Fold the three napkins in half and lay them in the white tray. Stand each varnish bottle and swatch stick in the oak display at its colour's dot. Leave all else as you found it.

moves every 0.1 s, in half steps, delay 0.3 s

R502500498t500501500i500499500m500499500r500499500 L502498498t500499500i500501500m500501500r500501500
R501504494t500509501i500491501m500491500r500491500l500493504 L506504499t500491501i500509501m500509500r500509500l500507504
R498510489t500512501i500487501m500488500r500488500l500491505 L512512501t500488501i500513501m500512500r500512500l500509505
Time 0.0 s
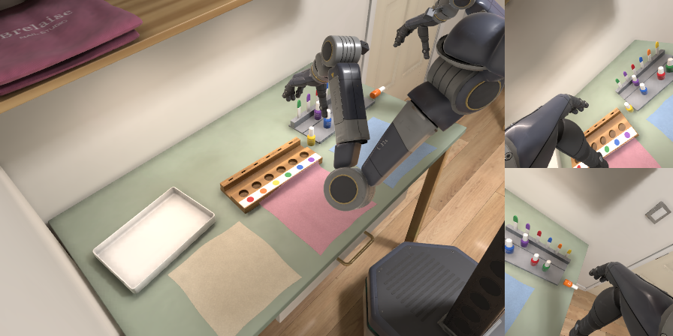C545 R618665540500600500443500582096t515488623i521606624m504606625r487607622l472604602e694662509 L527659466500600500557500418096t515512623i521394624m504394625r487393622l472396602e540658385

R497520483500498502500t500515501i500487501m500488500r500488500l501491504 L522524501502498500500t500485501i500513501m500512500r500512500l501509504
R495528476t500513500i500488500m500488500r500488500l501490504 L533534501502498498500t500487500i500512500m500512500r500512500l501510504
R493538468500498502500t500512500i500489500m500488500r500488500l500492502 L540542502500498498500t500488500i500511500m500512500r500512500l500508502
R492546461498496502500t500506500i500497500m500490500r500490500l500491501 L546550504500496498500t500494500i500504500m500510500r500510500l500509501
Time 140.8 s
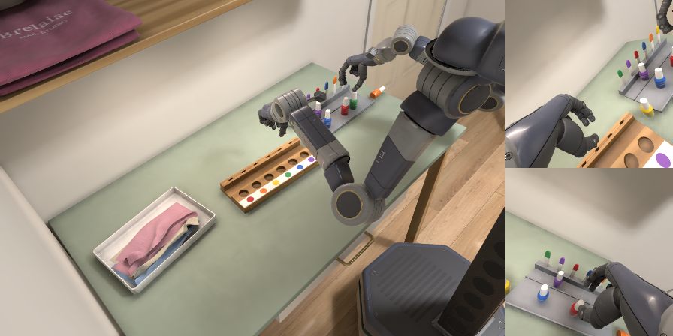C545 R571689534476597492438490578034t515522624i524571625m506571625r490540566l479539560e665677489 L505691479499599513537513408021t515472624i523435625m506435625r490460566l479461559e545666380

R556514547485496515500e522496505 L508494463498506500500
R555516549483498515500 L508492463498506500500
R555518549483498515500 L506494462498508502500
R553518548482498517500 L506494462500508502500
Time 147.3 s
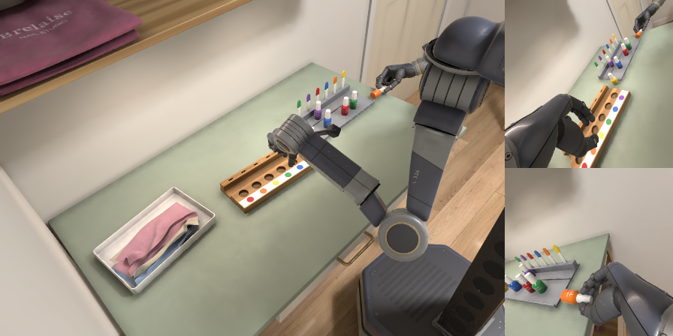C545 R610720569435550442433500575013t515528624i524554625m506558625r490540566l479539560e671664512 L511685441499600509514509401021t515472624i523435625m506435625r490460566l479461559e562664359

Rt500509498i498494498m499495498r500500497l501501497
Rt500510498
Rt500511497m500494498r500500497l500500498
Ri499494498r500500497l500500498
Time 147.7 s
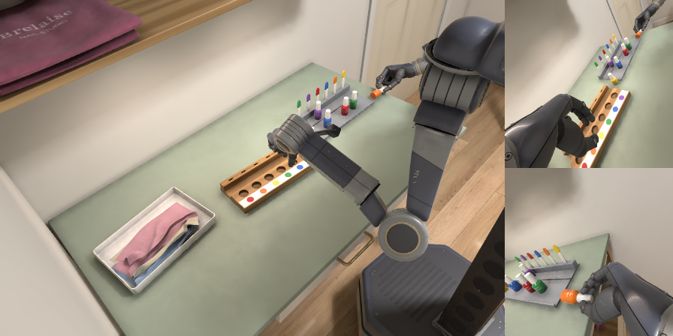C545 R610720569435550442433500575010t515531624i524554625m506558625r490540563l479539557e671664512 L511685441499600509514509401021t515472624i523435625m506435625r490460566l479461559e562664359

R500498498t501512496l500500498
R500494498t501512497m500493497r500501498l500501498
R501492496
R501490496l500501499
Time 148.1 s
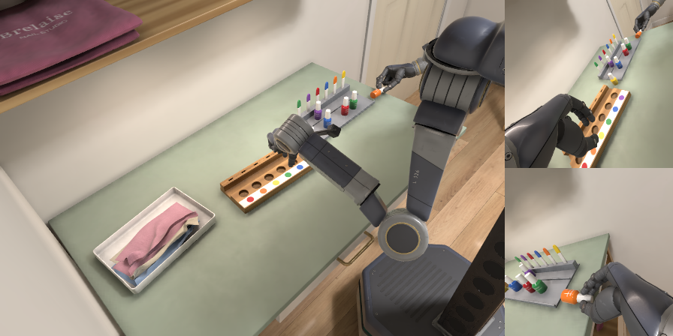C545 R610720569435550442433500575009t515532624i523554625m506558625r490540559l479540554e671664512 L511685441499600509514509401021t515472624i523435625m506435625r490460566l479461559e562664359

R501486496t501513496r499501499l500501499
R501482496
R501482496r500501499
R501484496m499492496r500502499
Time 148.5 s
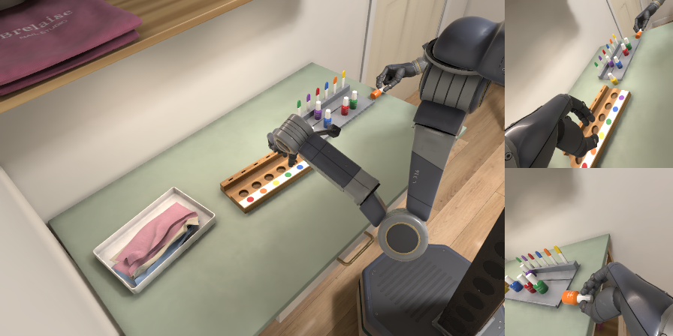C545 R610719569436550442433500575008t515532624i523553625m507558625r490541557l479541552e671665510 L511685441499600509514509401021t515472624i523435625m506435625r490460566l479461559e562664359

R501488496
R501492496500500502500
R500494498
hold
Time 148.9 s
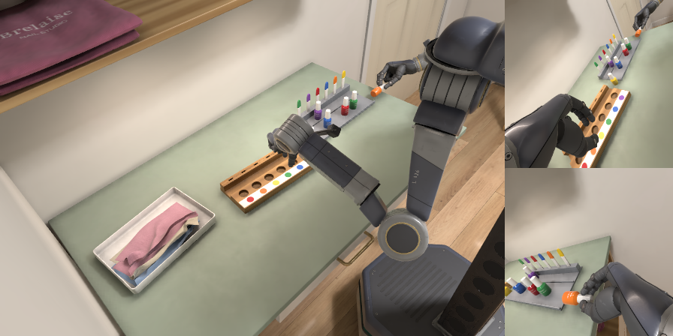C545 R610716568436550442433500575008t515532624i523552625m507558625r490542556l478541551e672667508 L511685441499600509514509401021t515472624i523435625m506435625r490460566l479461559e562664359

hold
hold
R500494490
R500488480500500498500
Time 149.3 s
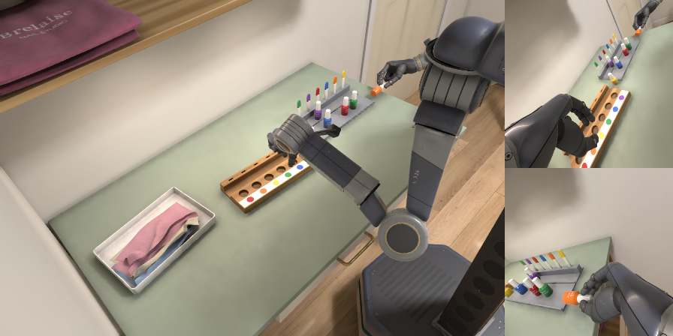C545 R610715568435550442433500575008t515532624i523552625m506557625r490543556l478541551e672667507 L511685441499600509514509401021t515472624i523435625m506435625r490460566l479461559e562664359

R499482467503500497500t500512496i499496498e515524460
R497474458505498495500t500513496e515528450
R493468447506498493500t500515495i499495498m500491496
R488466442508498490500
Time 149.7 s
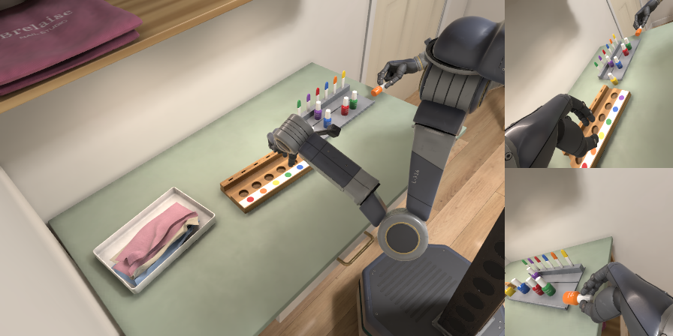C545 R610713566436551443434500575008t515532624i523552625m506557625r490543556l478541551e673669504 L511685441499600509514509401021t515472624i523435625m506435625r490460566l479461559e562664359

R479468442513496486500i499496498
R475472446518496483500
R474476451518496481500 L502500498
R472478457518496481500
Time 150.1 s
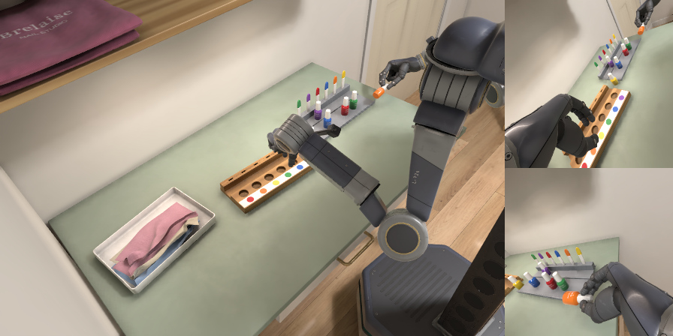C545 R608707554440559445433500574007t515532624i523552624m507557625r490543556l478541551e675676491 L511685441499600509514509401021t515472624i523435625m506435625r490460566l479461559e562664359

R471480461518496481500
R471482461518496481500i500498500m499490495
R471482461518496481500
R473482464520498482500
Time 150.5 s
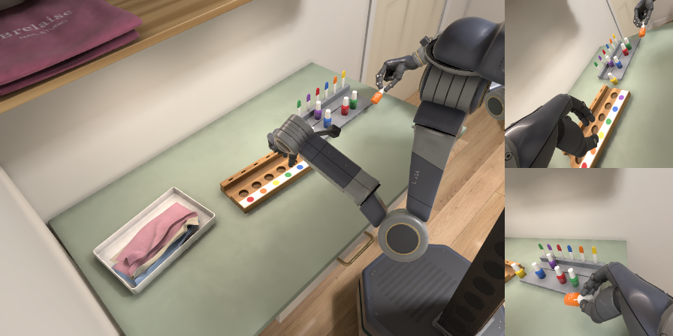C545 R602702544451574454431500572007t515533624i523551624m507558625r490543556l478541551e674679481 L511685441499600509514509401021t515472624i523435625m506435625r490460566l479461559e562664359

R473482464520498482500
R471484461519496479500
R471484461519496479500
R469486463518498481500t499512496i500501500
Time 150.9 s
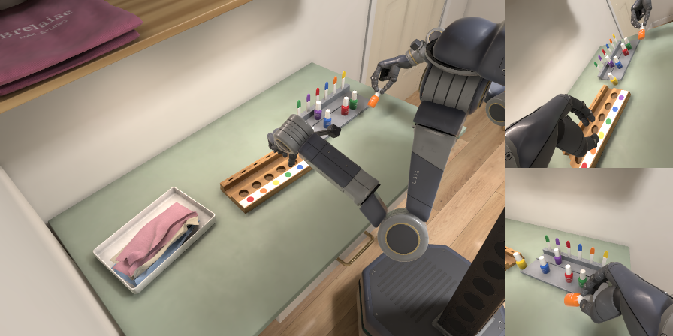C545 R596699537464587465429499571006t515533624i523550624m507558625r490543556l478541551e673680475 L511685441499600509514509401021t515472624i523435625m506435625r490460566l479461559e562664359

R469488465520498482500t499510497i500502500m499491495
R467488464520496482500t499509497
R467488464520496482500m499491496
R464490466520496482500t499510497
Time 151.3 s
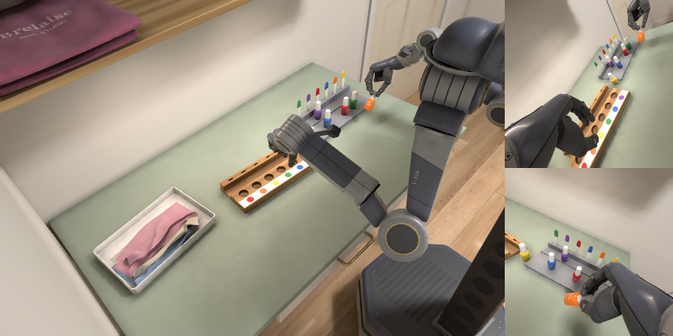C545 R589697529479595478428500569007t515533624i524551624m507558625r490543556l478541551e672680474 L511685441499600509514509401021t515472624i523435625m506435625r490460566l479461559e562664359

R462492467520496484500i500499500
R462494467520496484500t499509497e478488546
R462494467520496482500
R462496467520496482500t499510497
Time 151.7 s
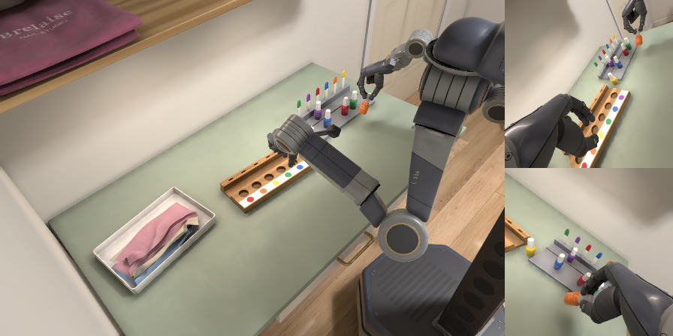C545 R582695522493600493426500567008t515533624i524552624m507558625r490543556l478541551e669680479 L511685441499600509514509401021t515472624i523435625m506435625r490460566l479461559e562664359

R460496467520496484500i500501500
R462496469520496484500
R462496467520496482500
R462496467520496484500
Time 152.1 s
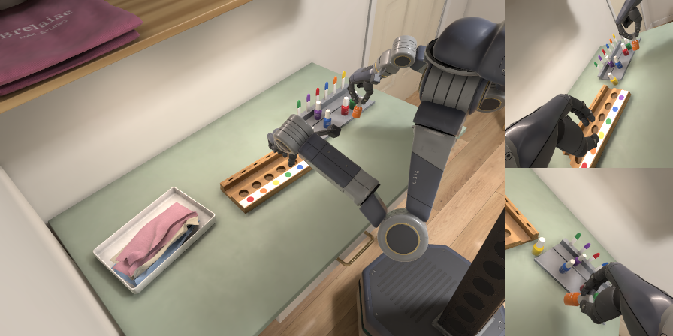C545 R573694515507599509424499565007t515532624i524552624m507558625r490543556l478541551e662677489 L511685441499600509514509401021t515472624i523435625m506435625r490460566l479461559e562664359

R465496472517496485500
R472496478515496487500
R481496484510496492500
R488498487507498495500
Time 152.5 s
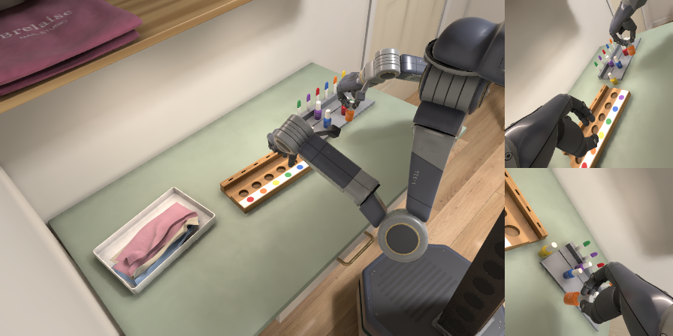C545 R565693509519595524422500562008t515532624i524553624m507558625r490543556l478541551e650671496 L511685441499600509514509401021t515472624i523435625m506435625r490460566l479461559e562664359

R495498493505500497500
hold
hold
hold
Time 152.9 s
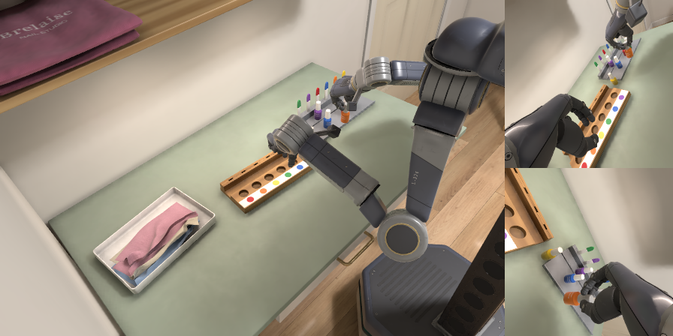C545 R561692506524592531421500561008t515532624i524553624m507558625r490543556l478541551e641668497 L511685441499600509514509401021t515472624i523435625m506435625r490460566l479461559e562664359

hold
hold
R504500501
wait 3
B500503504
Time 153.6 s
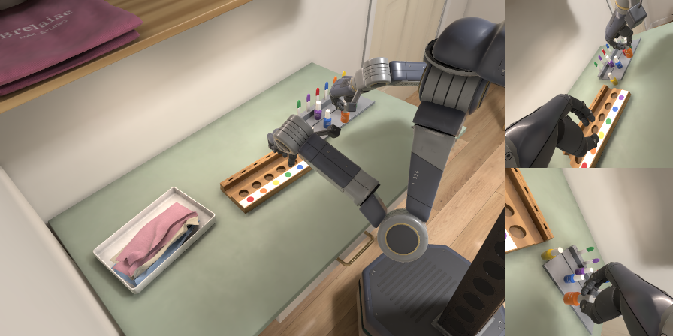C545 R561692506525592532421500561008t515532624i524553624m507558625r490543556l478541551e641668497 L511685441499600509514509401021t515472624i523435625m506435625r490460566l479461559e562664359

B501513514
Rt498509497i500499500m499491495 B502526529
L493502492500500500500 B503538543
Rt499507498i499499500m499494497 B503547554
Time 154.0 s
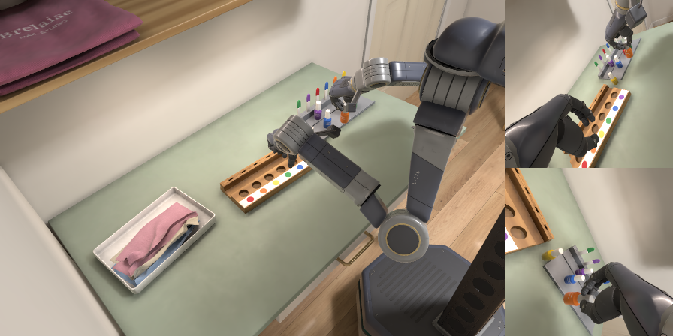C545 R559692505524592532420500560008t515532624i524553624m507558625r490543556l478541551e640668496 L510685440498600509514509401021t515472624i523435625m506435625r490460566l479461559e562664358

Rt499506499m500495498 L495502493 B502552560
Rt499508498i499499500 B502553561
Rt499510497i500498499m500493497 B502550558
R508498502500500500500i500497499 B502544551
